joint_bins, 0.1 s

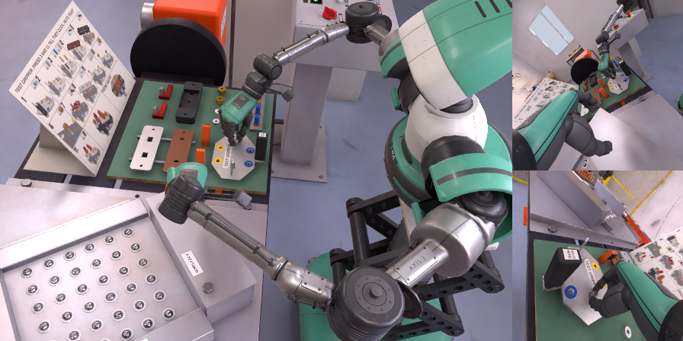R joints 70 76 -72 116 83 -42 -6, 493 -215 40, 5 6 -100, 71 70 8, 4, tips 15 33 124, 16 58 126, 7 45 62, -10 43 56, -22 41 51. L joints 100 47 -84 81 130 -68 -60, 561 117 178, 1 -21 -98, -4 98 -21, 67, tips 15 -6 125, 24 -88 126, 6 -88 125, -10 -40 66, -21 -39 59. Torso joints 200. Base. Camera 480 752 951, -4 -68 -73, -100 -2 7

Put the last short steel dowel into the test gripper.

130 129 130 129 130 125 128 14 128 128 128 128 128 128 128 128 128 128 128 128 128 128 128 128 128 128 128 128 128 128 180 128 128 128 128 128 128 128 128 128 128 128 128 128 128 128 128 128 128 128
